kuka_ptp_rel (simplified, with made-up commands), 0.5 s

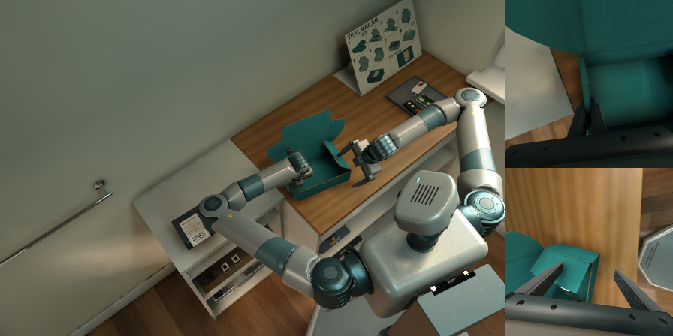R joints 87 39 -94 137 -119 80 9, 501 -101 93, 36 19 -91, -93 1 -37, 124. L joints 79 33 -92 117 -115 85 -95, 567 116 17, 23 0 -97, 0 -100 1, 9. Torso joints 689. Base. Camera -188 477 1455, 53 -15 -84, -39 -92 -9

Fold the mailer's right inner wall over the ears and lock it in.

R: PTP_REL {A1 -0.82, A2 -1.52, A3 -0.58, A4 -4.80, A5 -1.01, A6 -0.60, A7 -2.46}
R: GRIP(123.5)
L: PTP_REL {A1 -0.01, A2 -0.01, A3 0.00, A4 -0.06, A5 0.02, A6 -0.02, A7 -0.05}
L: GRIP(6.7)
